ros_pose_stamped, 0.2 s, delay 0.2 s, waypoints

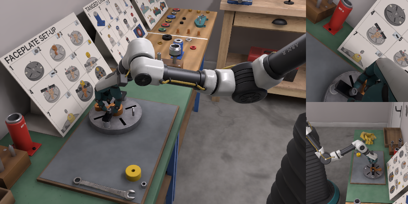R 519 -463 90, -1 -1 -100, 90 -44 0, 10, tips 15 29 124, 15 65 125, 6 43 73, -10 40 64, -22 39 58. Base. Camera 520 268 633, -15 -80 -58, -98 19 0
pose: {position: {x: 0.5188, y: -0.4633, z: 0.0903}, orientation: {x: 0.848, y: 0.530, z: -0.004, w: 0.001}}
gripper: {position: 0.0100}
thumb: {thumb_x: 0.0150, thumb_y: 0.0290, thumb_z: 0.1242}
index: {index_x: 0.0151, index_y: 0.0647, index_z: 0.1252}
middle: {middle_x: 0.0059, middle_y: 0.0432, middle_z: 0.0731}
ring: {ring_x: -0.0101, ring_y: 0.0399, ring_z: 0.0637}
little: {little_x: -0.0215, little_y: 0.0390, little_z: 0.0577}
base: {forward: 0.0000, left: 0.0000, turn_left: 0.000}

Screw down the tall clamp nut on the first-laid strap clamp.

pose: {position: {x: 0.5191, y: -0.4637, z: 0.0904}, orientation: {x: 0.570, y: 0.822, z: -0.004, w: -0.001}}
gripper: {position: 0.0101}
thumb: {thumb_x: 0.0153, thumb_y: 0.0285, thumb_z: 0.1245}
index: {index_x: 0.0150, index_y: 0.0639, index_z: 0.1251}
middle: {middle_x: 0.0058, middle_y: 0.0434, middle_z: 0.0735}
ring: {ring_x: -0.0101, ring_y: 0.0399, ring_z: 0.0657}
little: {little_x: -0.0215, little_y: 0.0390, little_z: 0.0597}
base: {forward: 0.0000, left: 0.0003, turn_left: 0.000}
